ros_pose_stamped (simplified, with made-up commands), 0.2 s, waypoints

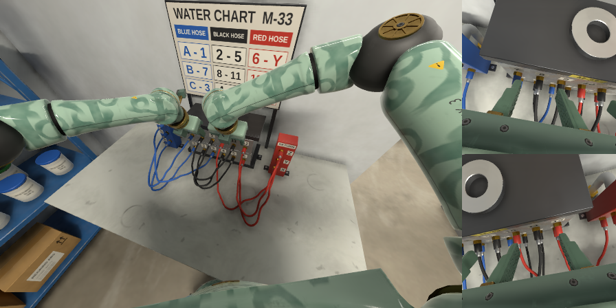R 544 -63 196, 42 -20 -89, -43 -90 0, 64. L 614 75 187, 48 -23 -84, -45 -89 -1, 56. Base. Camera 135 -9 579, 66 -8 -75, -12 -99 0
right_pose: {position: {x: 0.5440, y: -0.0631, z: 0.1961}, orientation: {x: 0.947, y: -0.214, z: 0.233, w: 0.051}}
right_gripper: {position: 0.0644}
left_pose: {position: {x: 0.6137, y: 0.0746, z: 0.1868}, orientation: {x: 0.934, y: -0.222, z: 0.273, w: 0.060}}
left_gripper: {position: 0.0563}
base: {forward: 0.0000, left: 0.0000, turn_left: 0.000}

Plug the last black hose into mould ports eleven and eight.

right_pose: {position: {x: 0.4879, y: -0.0691, z: 0.2367}, orientation: {x: 0.967, y: -0.218, z: 0.127, w: 0.022}}
left_pose: {position: {x: 0.5821, y: 0.1240, z: 0.2400}, orientation: {x: 0.910, y: -0.336, z: 0.228, w: 0.085}}
left_gripper: {position: 0.0643}
base: {forward: 0.0003, left: -0.0002, turn_left: -0.001}
